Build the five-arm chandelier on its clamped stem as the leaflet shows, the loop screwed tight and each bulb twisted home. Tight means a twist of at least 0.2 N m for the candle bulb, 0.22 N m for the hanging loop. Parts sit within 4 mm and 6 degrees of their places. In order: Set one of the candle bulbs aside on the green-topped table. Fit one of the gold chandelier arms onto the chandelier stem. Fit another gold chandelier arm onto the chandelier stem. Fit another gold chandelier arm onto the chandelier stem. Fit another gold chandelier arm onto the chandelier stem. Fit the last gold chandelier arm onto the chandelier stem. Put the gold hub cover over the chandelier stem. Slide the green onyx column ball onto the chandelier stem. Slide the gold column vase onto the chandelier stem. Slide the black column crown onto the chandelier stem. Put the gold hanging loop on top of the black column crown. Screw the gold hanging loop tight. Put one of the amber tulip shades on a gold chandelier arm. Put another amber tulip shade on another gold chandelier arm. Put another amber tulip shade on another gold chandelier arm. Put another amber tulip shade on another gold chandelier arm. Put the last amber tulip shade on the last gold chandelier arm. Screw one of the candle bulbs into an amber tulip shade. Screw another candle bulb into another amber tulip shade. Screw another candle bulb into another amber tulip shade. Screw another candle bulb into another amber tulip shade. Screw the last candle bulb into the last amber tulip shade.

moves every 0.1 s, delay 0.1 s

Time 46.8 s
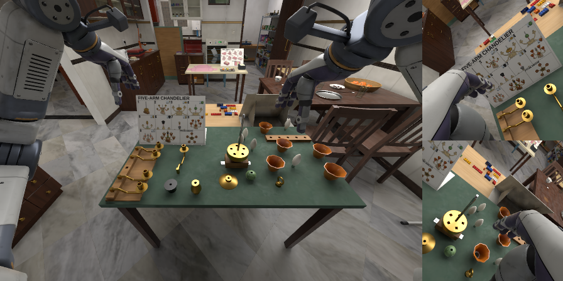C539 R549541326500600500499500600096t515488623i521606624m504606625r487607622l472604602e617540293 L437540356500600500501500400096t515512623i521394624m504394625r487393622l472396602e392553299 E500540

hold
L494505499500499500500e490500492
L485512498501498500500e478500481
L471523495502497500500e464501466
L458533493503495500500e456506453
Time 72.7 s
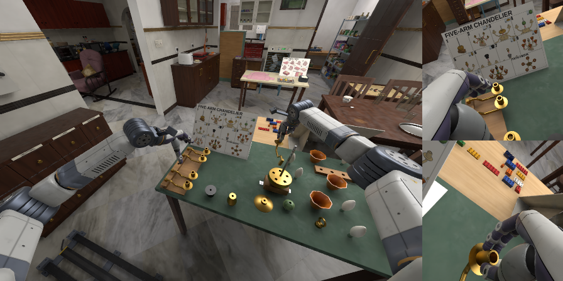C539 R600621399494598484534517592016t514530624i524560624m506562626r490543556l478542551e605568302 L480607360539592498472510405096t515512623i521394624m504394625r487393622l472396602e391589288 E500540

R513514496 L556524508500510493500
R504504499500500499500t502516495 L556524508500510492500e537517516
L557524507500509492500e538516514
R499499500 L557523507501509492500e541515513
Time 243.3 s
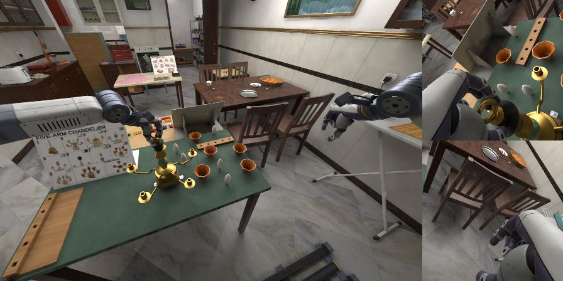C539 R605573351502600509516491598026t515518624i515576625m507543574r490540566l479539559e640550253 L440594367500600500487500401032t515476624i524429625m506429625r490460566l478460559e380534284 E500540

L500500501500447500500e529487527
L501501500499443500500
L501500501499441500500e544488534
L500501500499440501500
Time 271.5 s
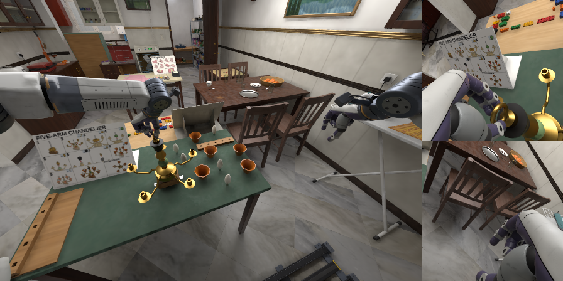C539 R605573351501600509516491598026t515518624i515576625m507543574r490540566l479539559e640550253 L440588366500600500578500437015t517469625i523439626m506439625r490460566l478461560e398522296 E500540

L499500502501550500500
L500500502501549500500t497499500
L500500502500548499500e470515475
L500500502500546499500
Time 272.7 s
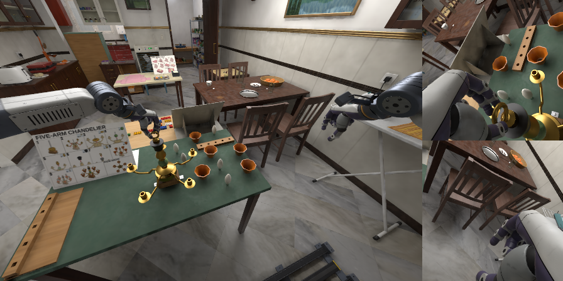C539 R605573351502600509516491598026t515518624i515576625m507543574r490540566l479539559e641550253 L439588368500600500461500408017t518470625i524437625m506439625r490460566l478461560e378533281 E500540

L501499500500508500500t491494498e500500500
L501500500500516500500t491494498i501503500
L502500501500524500500
L502500501500529500500t491493498i501503499
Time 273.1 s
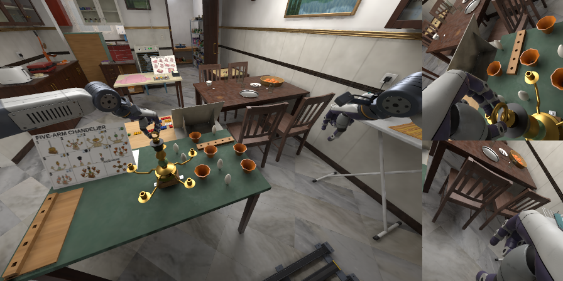C539 R605573351502600509516491598026t515518624i515576625m507543574r490540566l479539559e640550253 L439588368500600500444500417017t517470625i524438626m506439625r490460566l478461560e378535281 E500540

L501500500500527500500t490493497i501503499
L501500500500520500500t490492497
L502499500500511500500i501504499
Lt489492497
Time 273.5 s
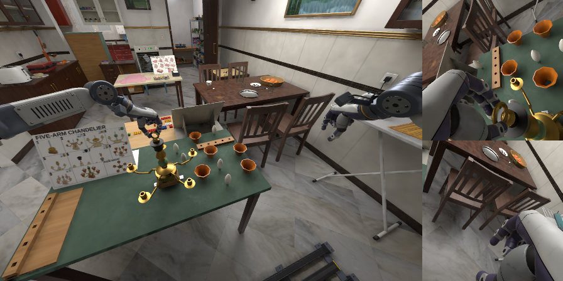C539 R605573351502600509516491598026t515518624i515576625m507543574r490540566l479539559e640550253 L439588368500600500423500436017t517470625i524437626m506439625r490460566l478461560e379539284 E500540

Lt489491497
Lt488490497i501505499
L501500499500503500500
L501500499500508500500t488490496i501505498
L502500500500515500500t487490496e505502507
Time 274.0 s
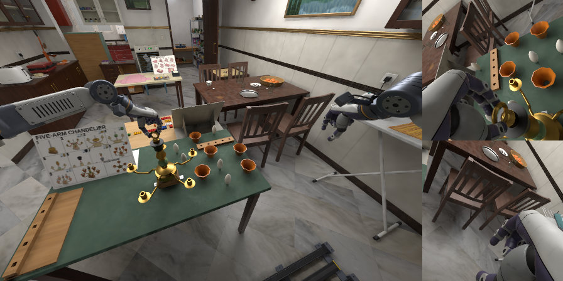C539 R605573351502600509516491598026t515518624i515576625m507543574r490540566l479539559e640550253 L439588368500600500422500438017t517470625i524437626m506439625r490460566l478461560e379540284 E500540

L502500500500524500500t487490496i500506498
L502500500500530500500t487489495
L502500500500527500500t486489495
L502500499500520500500t485488495i501507498
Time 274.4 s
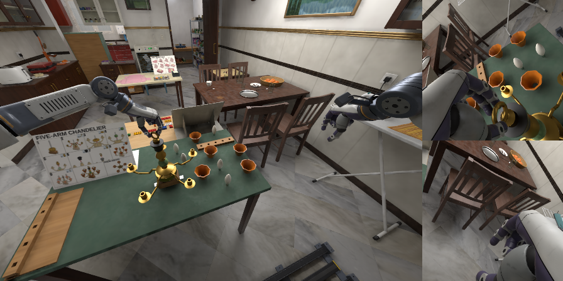C539 R605574351502600509516491598026t515518624i515576625m507543574r490540566l479539559e641550253 L440588368500600500406501467017t518470625i523436626m506439625r490460566l478461560e383543290 E500540

Lt484487495i501508498
L502500499500505501500t493492498i501504499m500502499r500500499
Lt496489497i500506498m500504498r500500497l501500498
Lt497485496i500507498m500506498
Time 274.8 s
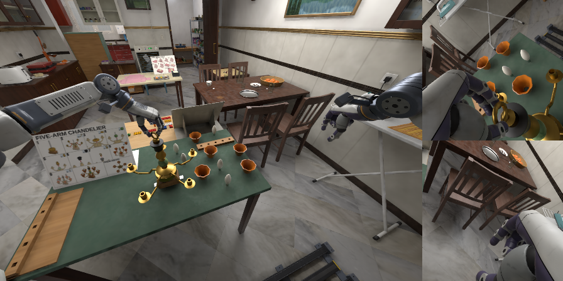C539 R605574351502600509516491598026t515518624i515576625m507543574r490540566l479539559e641550253 L440588368500600500402500478017t520471625i523437626m506440625r490460566l478461560e385543292 E500540

Lt496490497i500505499m500503499
Lt498498500i500501500m500498501r500500501l500500501
Lt499503500i500498500m500494501r500500502
Lt498504500i501496500m500493501
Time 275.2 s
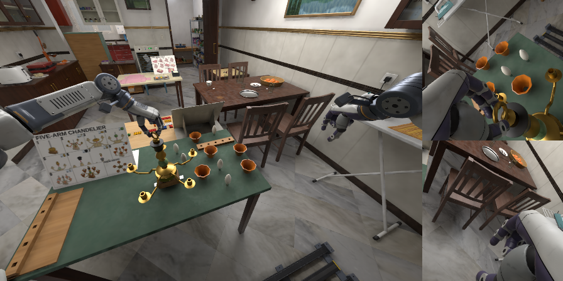C539 R605574351502600509516491598026t515518624i515576625m507543574r490540566l479539559e641550252 L440588368500600501402500479016t522471625i522437626m506442624r490460564l479461558e385543292 E500540

Lt498505500i501494500m500492501l500500501
Lt495511500i501486500m500487501
Lt494511499i501488499
L498500500t496506499i501495500
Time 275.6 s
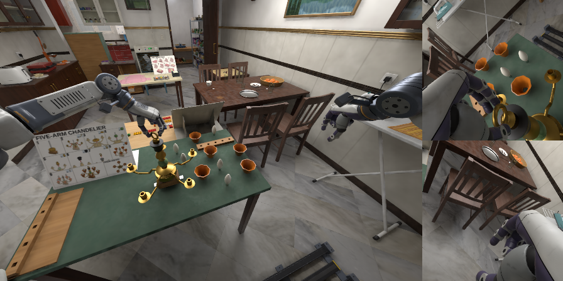C539 R605574351502600509516491598026t515518624i515576625m507543574r490540566l479539559e640550253 L440588368500600500402500480037t518480625i523426626m506429625r490460566l478461559e385544292 E500540

Lt498500500i501501500
hold
hold
hold
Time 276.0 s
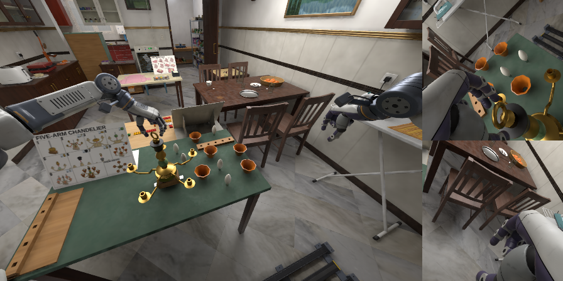C539 R605574351502600509516491598026t515518624i515576625m507543574r490540566l479539559e640550253 L440588368500600500402500480042t515482625i524425625m506426625r490460566l478461560e385543292 E500540

hold
hold
L500501501
hold
L500501500
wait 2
Lm500499500
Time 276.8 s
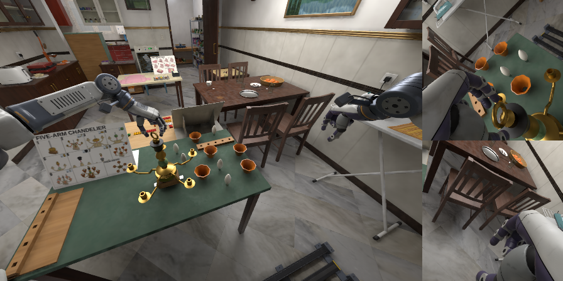C539 R605574351502600509516491598026t515518624i515576625m507543574r490540566l479539559e640550253 L440588368500600500402500480041t515482625i524425625m506426625r490460566l478461560e385544292 E500540

L500497500t500502500i500498500m500497500
L500491500
L500481500e502490500
L500472500t500505500i500495500m500495500e503487500
L502466498500499500500t500517500i500484500m500484500e503483499
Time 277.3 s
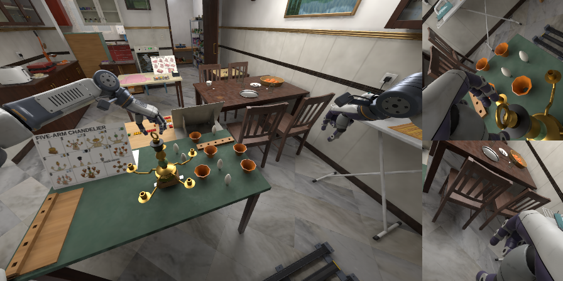C539 R605574351502600509516491598026t515518624i515576625m507543574r490540566l479539559e640550253 L440585368500600500402500480045t515483625i524423625m506423625r490460566l478461560e385542292 E500540

L506470494499497500500t500527499i500477501m500473500
L516493485499491500500t500523498i500481500m500477500
L526518476500486500500i500490498m500487499
L532535475500482500500i500495498
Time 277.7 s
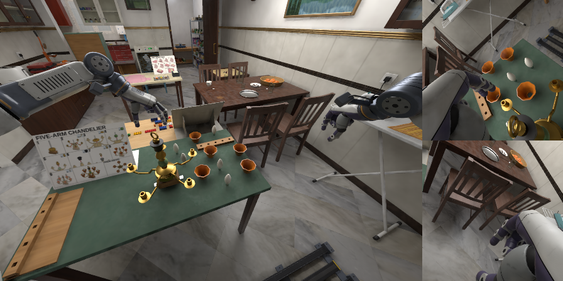C539 R605574351501600509516491598026t515518624i515576625m507543574r490540566l479539559e640550253 L444576364500600499404499471096t515510624i524398626m506395626r490460566l478461560e382537288 E500540

L533542480500480499500
L532547493500480499500e501502502
L531550504500480499500e511499512
L531553512500480500500
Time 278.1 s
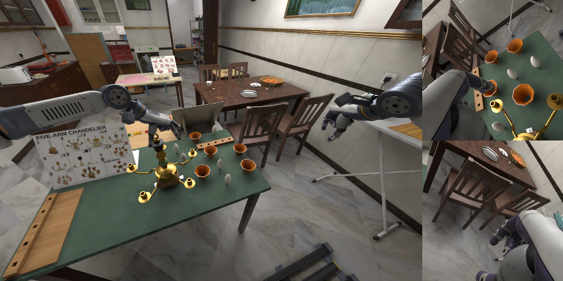C539 R605573351502600509516491598026t515518624i515576625m507543574r490540566l479539559e640550253 L458594358500600500416500445096t515512623i524399626m506394625r490460566l478461560e383538288 E500540

L530555515500480500500
L529555516501480500500
L528555516501480500500
L528555517501480500500
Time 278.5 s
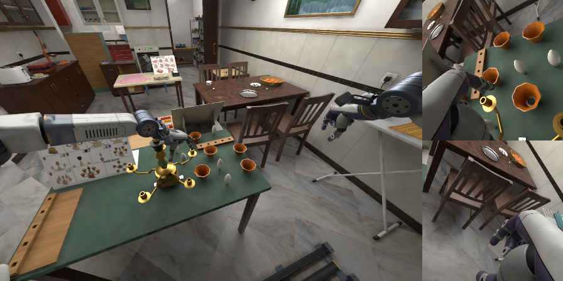C539 R605573351502600509516491598026t515518624i515576625m507543574r490540566l479539559e640550253 L470616364500600499435499424096t515512623i524399626m506393625r490460566l478461560e395541300 E500540

L528555517500480500500
L528555518500479500500e539539525
L528553517501480500500e540541520
L523544514501483500500e535536514
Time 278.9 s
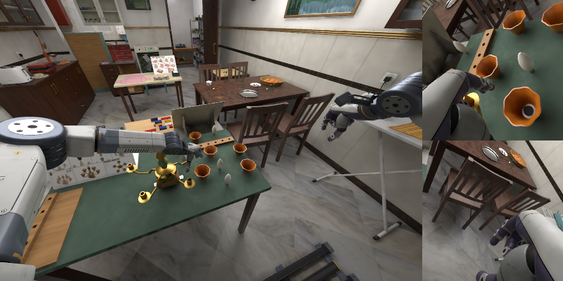C539 R605573351502600509516491598026t515518624i515576625m507543574r490540566l479539559e640550253 L482639371500600499460499408096t515512623i524399626m506393625r490460566l478461560e411556310 E500540

L516531510501488501500
L507516506501493501500
hold
hold
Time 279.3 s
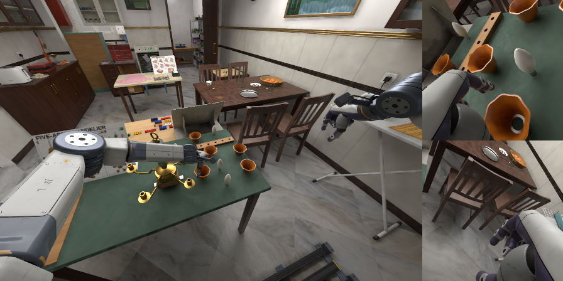C539 R605574351502600509516491598026t515518624i515576625m507543574r490540566l479539559e640550253 L488651374500600499474499404096t515512623i524399626m506393625r490460566l478461560e418564313 E500540

hold
L500504500
L500509501
L500516501
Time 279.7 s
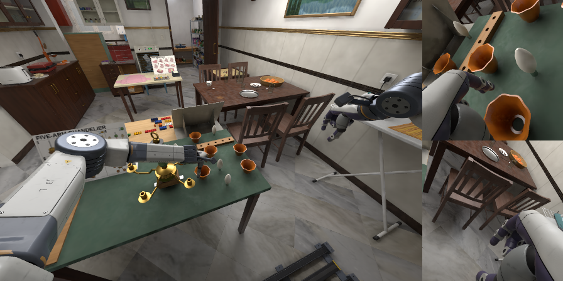C539 R605574351502600509516491598026t515518624i515576625m507543574r490540566l479539559e640550253 L488651374500600500474500403096t515512623i524399626m506393625r490460566l478461560e418564313 E500540

L499520500
L499517499
L500510500
hold
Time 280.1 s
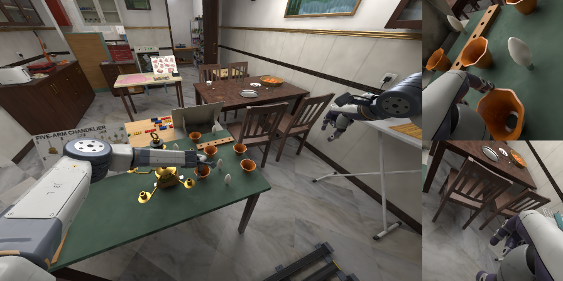C539 R605574351502600509516491598026t515518624i515576625m507543574r490540566l479539559e640550253 L488658374500600500474500404096t515512623i524399626m506393625r490460566l478461560e419569312 E500540

hold
Li500495498
Lt500488501i500509499m500512500
hold
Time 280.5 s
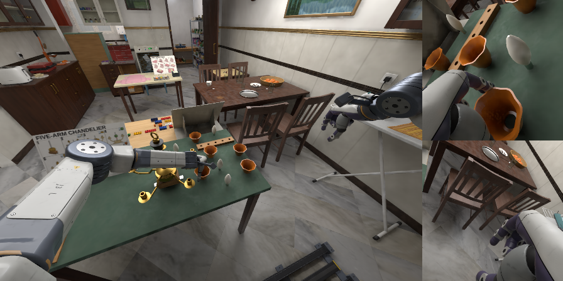C539 R605574351502600509516491598026t515518624i515576625m507543574r490540566l479539559e640550253 L488659374500600500474500403096t515512623i524399626m506394625r490460566l478461560e420570312 E500540

Lt500486500i500509499m500512500
Lt500495500i500501500m500512500
L500500500t500502500i500498500m500512500
Lt500493501i500507501m500499500
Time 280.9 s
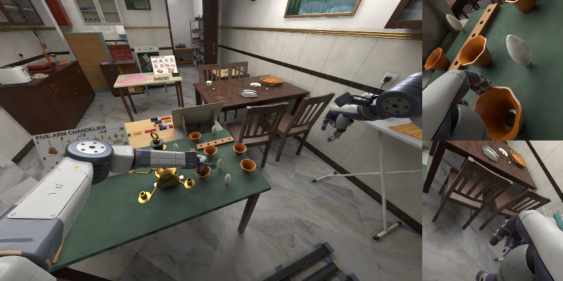C539 R605574351502600509516491598026t515518624i515576625m507543574r490540566l479539559e640550253 L488659374500600500474500403077t515500624i524406625m506410625r490460566l478461560e420570312 E500540

L500499500t500483501i500509501m500498500r500500497l501500498
L500496500t501478501i500509501m500500499
L500490500t501482500i499509500m500504499r500500497l501500497e498491501
L500483500t502485500i499511500m500505500r500500497e498486502
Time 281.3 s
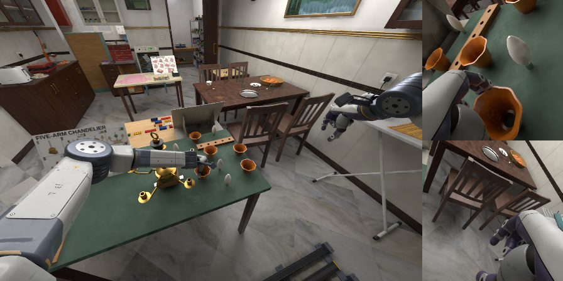C539 R605574351502600509516491598026t515518624i515576625m507543574r490540566l479539559e640550253 L488657374500600500474500404074t514497625i524406625m506409625r490460563l479461557e419568312 E500540

L500481500l501500498
L500483500r500500497l500500498
L499489500
Lt501485500m500503500r500499497l500500498
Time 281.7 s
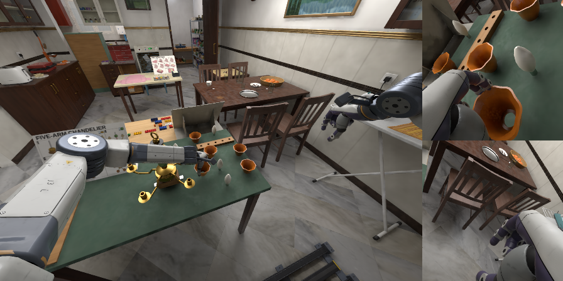C539 R605574351502600509516491598026t515518624i515576625m507543574r490540566l479539559e640550253 L488651374500600500474500403073t515497624i524407625m506411625r490460560l479461555e418564313 E500540

L500499500
Lr500499498l500499498
hold
L499493500
L496482500500498500500i498511501r499499499l500499499
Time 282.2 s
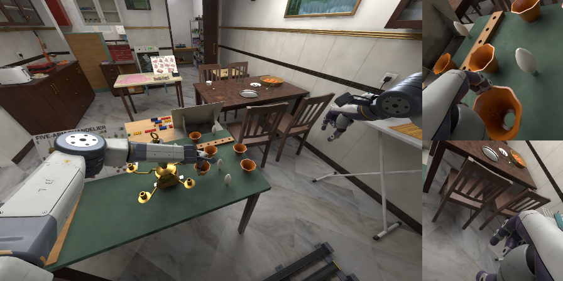C539 R605574351502600509516491598026t515518624i515576625m507543574r490540566l479539559e640550253 L488650374500600500474500404073t515497624i524407625m506410625r490459557l478460552e417563312 E500540

L493465500500496500500
L490450498500494500500e485469497
L488440498500493500500r500498499l500499499e485461494
L487437499500492500500e485461492
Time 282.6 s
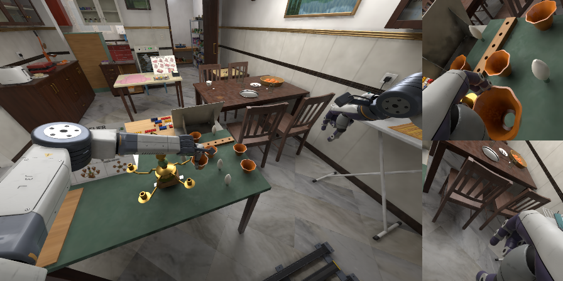C539 R605573351502600509516491598026t515518624i515576625m507543574r490540566l479539559e640550253 L484630374500600500482500402073t515497624i524407625m506410625r490458556l478458551e412551311 E500540

L487438499499492500500e487465491
L487437499499492500500e488467490
L487438498499493500500e490468489
L487438499500493500500e492468488
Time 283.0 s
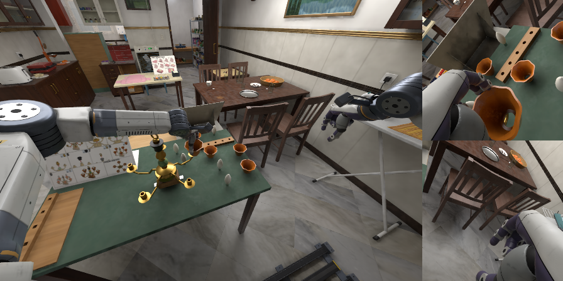C539 R605574351502600509516491598026t515518624i515576625m507543574r490540566l479539559e640550253 L478605373500600500493500400073t515497624i524407625m506410625r490457556l478458551e406537306 E500540

L486437499500492500500e494469488
L486440498499492501500e495473488
L483443498499493501500e494475487
L477451498500493500500e490481486
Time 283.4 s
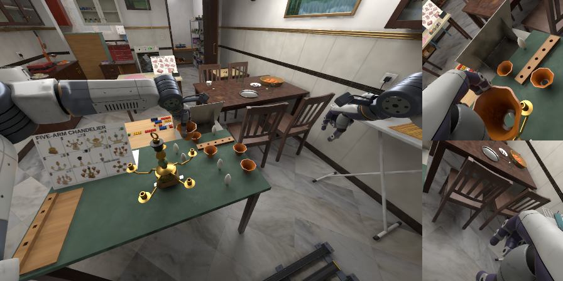C539 R605574351502600509516491598026t515518624i515576625m507543574r490540566l479539559e640550253 L472579373500600500504500400073t515497624i524407625m506410625r490457556l478458551e403525301 E500540

L469460498500493500500e485486484
L461469497500492500500e481490482
L453478496500492500500e476495479
L447488495499493500500e472501477
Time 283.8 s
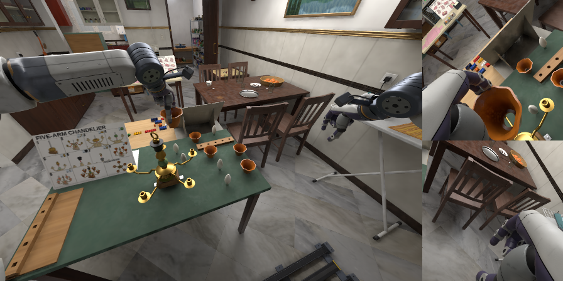C539 R605574351501600509516491598026t515518624i515576625m507543574r490540566l479539559e640550253 L456565371501600500515500401073t515497624i524407625m506410625r490457556l478458551e395521293 E500540

L442495494499493500500
L440499495500492500500
L441505495500492501500
L445512495500492501500e475512476
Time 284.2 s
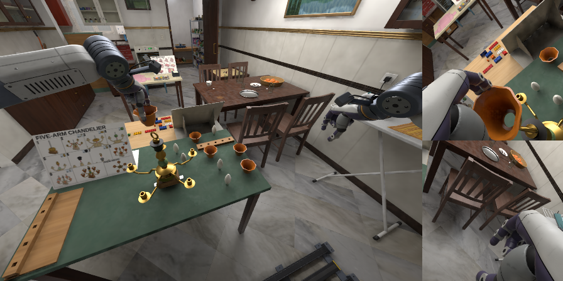C539 R605573351501600509516491598026t515518624i515576625m507543574r490540566l479539559e640550253 L431564369501600500526499404073t515497624i524407625m506410625r490457556l478458551e382525283 E500540

L453521495500493500500e479513479
L459529496500493500500
L465539496500492500500
L471547497500492500500
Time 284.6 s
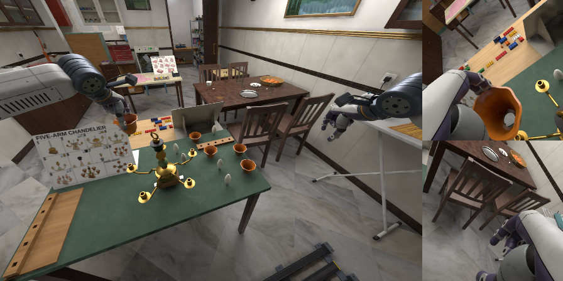C539 R605574351502600509516491598026t515518624i515576625m507543574r490540566l479539559e640550253 L415574367501600500535499406073t515497624i524407625m506410625r490457556l478458551e376530276 E500540

L476554498500492500500
L479558498500492501500e495517498
L481559498500493500500e497516500
L480559498500493500500e497517500
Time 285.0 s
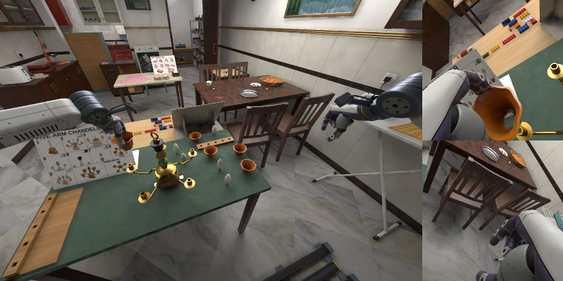C539 R605574351502600509516491598026t515518624i515576625m507543574r490540566l479539559e640550253 L404600366501600499547499412073t515497624i524407625m506410625r490457556l478458551e372540273 E500540

L482553498500493500500
L487540499500495500500
L492525499500497500500
L497510499
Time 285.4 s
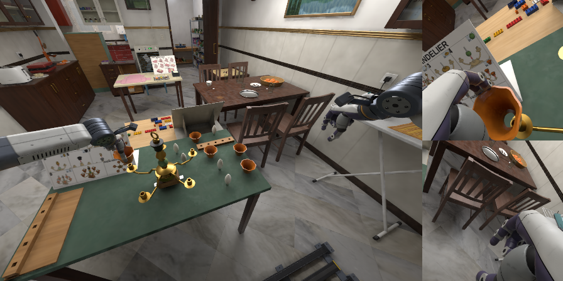C539 R605573351502600509516491598026t515518624i515576625m507543574r490540566l479539559e641550253 L398618365501600499553499415073t515497624i524407625m506410625r490457556l478458551e371546274 E500540

hold
L501499500
hold
hold
L500502500499500499500
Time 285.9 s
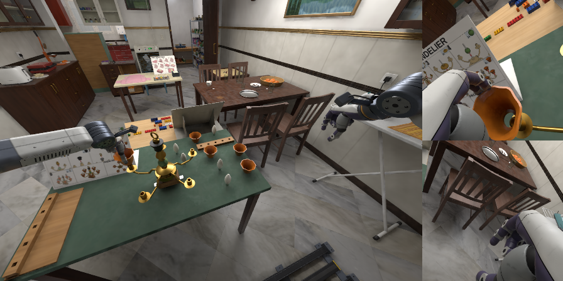C539 R605573351502600509516491598026t515518624i515576625m507543574r490540566l479539559e640550253 L398618365501600499553499415073t515497624i524407625m506410625r490457556l478458551e371546274 E500540

L500503501498500498500
L500506501498500498500
L499508501497500498500
L499508500
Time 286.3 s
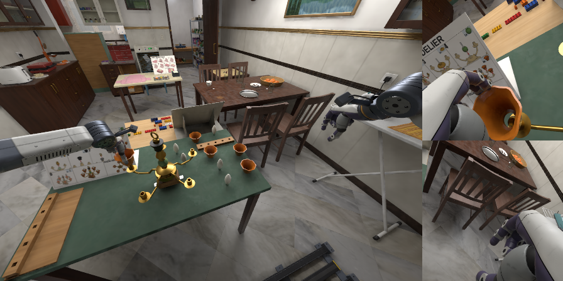C539 R605573351502600509516491598026t515518624i515576625m507543574r490540566l479539559e640550253 L398621365503600497553495415073t515497624i524407625m506410625r490457556l478458551e372547275 E500540

L500506500
L500504500t500485500i499512501m501503499
L500502500
L500501500
